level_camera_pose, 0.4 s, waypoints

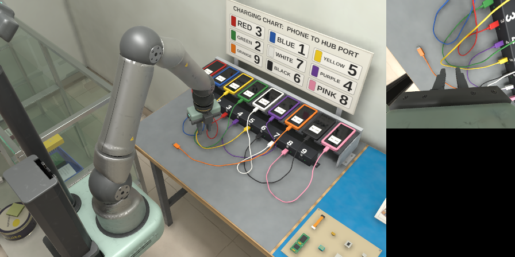R -27 960 948, -3 100 8, 92 0 39, 24. Base. Camera 1879, -5 71 70, 100 7 0
R493740487497600508592500539024 B500500500

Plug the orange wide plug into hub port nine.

R463753490494600506575501566024
